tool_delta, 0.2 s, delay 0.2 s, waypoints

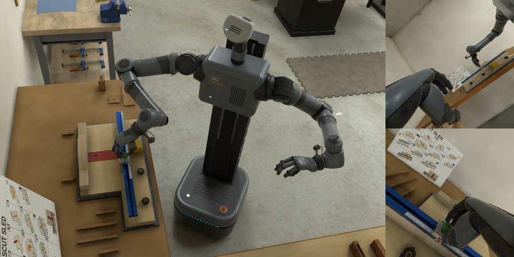R -192 1310 1074, -3 100 -1, -97 -3 -23, 24, tips 17 27 123, 25 68 125, 6 66 124, -14 42 56. L 480 1249 966, -65 74 -14, 72 67 17, 49, tips 17 -14 123, 27 -79 124, 6 -79 124, -13 -40 67. Base. Camera 1454, 6 72 69, 100 -8 0

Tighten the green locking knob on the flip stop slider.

R498499499500502409512t500493500i500503500m500506501r500499505 L500500500499500500501t500500500i500501500m500500500r500500500 B500500500
